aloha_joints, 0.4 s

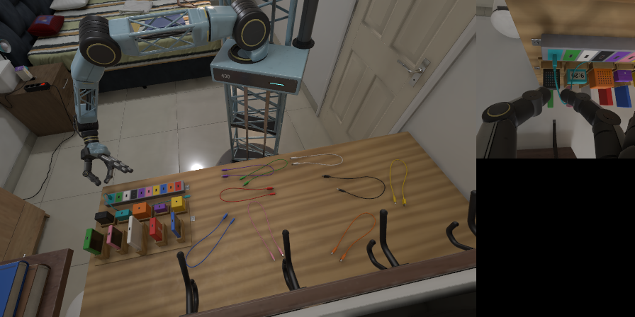R joints 54 81 -14 70 -101 -72 -56, 600 -550 127, 68 46 -57, -53 85 6, 13, tips 0 -19 176, 30 125 157, 0 17 178, -30 125 157. Torso joints 725. Camera 904 253 1016, -54 -21 -81, -31 95 -4
[0.946, 1.422, -0.244, 1.222, -1.762, -1.255, -0.974, 0.09, 0.000, -0.019, 0.176, 0.030, 0.125, 0.157, 0.000, 0.017, 0.178, -0.030, 0.125, 0.157, 0.725]

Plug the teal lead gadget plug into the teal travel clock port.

[0.946, 1.424, -0.244, 1.219, -1.763, -1.257, -0.974, 0.54, 0.000, -0.065, 0.182, 0.030, 0.125, 0.157, 0.000, 0.063, 0.184, -0.030, 0.125, 0.157, 0.725]
